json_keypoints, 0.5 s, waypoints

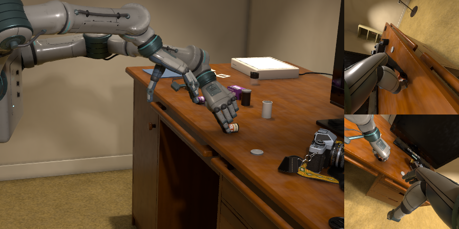R 552 -159 149, 0 0 -100, 100 7 0, 93, tips 15 -10 122, 21 103 119, 4 105 123, -13 105 119, -28 101 98. L 726 4 16, 41 9 -91, -22 98 0, 6, tips 15 -33 123, 15 -70 123, 6 -37 87, -8 -32 78, -18 -32 71. Camera 414 -1581 525, 9 95 -28, 100 -9 3
{"right": {"points": [551.8, -158.7, 268.7, 495.4, -162.9, 148.7, 608.2, -154.5, 148.7], "thumb": [14.8, -9.7, 122.0], "index": [21.3, 103.4, 119.1], "middle": [3.9, 105.1, 122.9], "ring": [-12.6, 105.4, 119.5], "little": [-28.4, 101.5, 98.4]}, "left": {"points": [677.2, -6.8, 124.8, 723.2, 17.0, 15.8, 728.9, -8.0, 15.8], "thumb": [14.7, -32.6, 122.7], "index": [15.1, -69.7, 122.9], "middle": [6.4, -36.8, 86.8], "ring": [-8.3, -31.6, 77.8], "little": [-18.4, -32.0, 70.7]}}

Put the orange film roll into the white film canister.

{"right": {"points": [552.0, -158.7, 268.6, 495.6, -163.0, 148.6, 608.3, -154.5, 148.6]}, "left": {"points": [680.7, 7.6, 163.9, 725.0, 16.0, 52.3, 732.5, -2.3, 55.7], "thumb": [15.4, -38.5, 120.5], "index": [15.9, -63.3, 122.1], "middle": [6.5, -33.0, 79.4], "ring": [-8.2, -29.8, 71.0], "little": [-16.7, -30.9, 64.1]}}
